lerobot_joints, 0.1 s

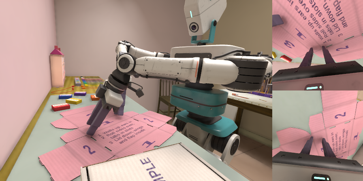R joints 110 40 -113 110 -84 59 -104, 475 -112 832, 19 23 -95, 12 96 26, 41. L joints 87 14 -88 71 -102 62 -134, 629 -28 833, 37 -32 -87, 27 93 -23, 41. Torso joints 249. Base. Camera 767 433 1072, -56 -80 -21, -82 56 6
{"right_j1.pos": 109.6, "right_j2.pos": 40.5, "right_j3.pos": -113.4, "right_j4.pos": 110.0, "right_j5.pos": -84.3, "right_j6.pos": 58.6, "right_j7.pos": -104.4, "right_grip.pos": 32, "left_j1.pos": 86.9, "left_j2.pos": 13.7, "left_j3.pos": -87.7, "left_j4.pos": 70.8, "left_j5.pos": -101.8, "left_j6.pos": 62.5, "left_j7.pos": -134.0, "left_grip.pos": 32, "t1.pos": 248.6, "forward.pos": 0.0, "left.pos": 0.0, "turn_left.pos": 0.0}

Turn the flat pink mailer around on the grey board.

{"right_j1.pos": 109.0, "right_j2.pos": 40.6, "right_j3.pos": -113.9, "right_j4.pos": 109.8, "right_j5.pos": -85.0, "right_j6.pos": 58.2, "right_j7.pos": -104.5, "right_grip.pos": 33, "left_j1.pos": 86.4, "left_j2.pos": 13.4, "left_j3.pos": -87.7, "left_j4.pos": 69.9, "left_j5.pos": -101.0, "left_j6.pos": 62.8, "left_j7.pos": -134.6, "left_grip.pos": 33, "t1.pos": 247.9, "forward.pos": -0.1, "left.pos": 0.0, "turn_left.pos": 0.0}
